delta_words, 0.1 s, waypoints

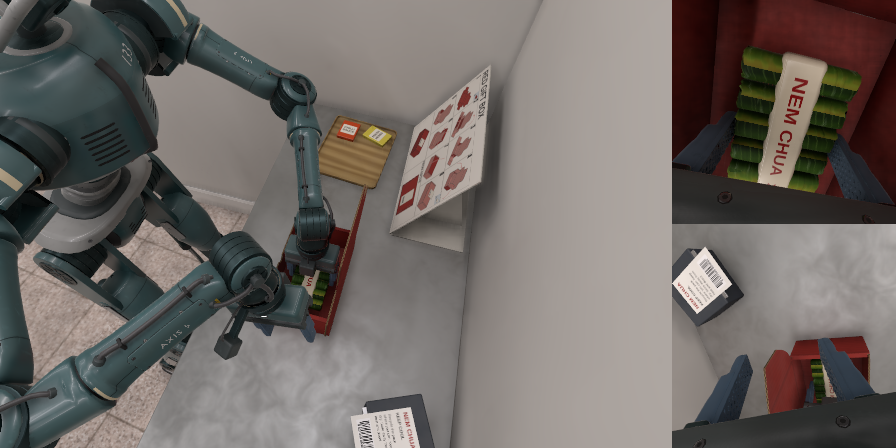R -45 661 247, 24 97 -5, -94 25 22, 64. L -13 877 463, 0 100 0, 97 0 -25, 85. Base. Camera 1658, 4 82 57, 100 -5 0

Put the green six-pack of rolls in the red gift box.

R away 1 L right 1 down 12 ccw 1 open 22 B501500500
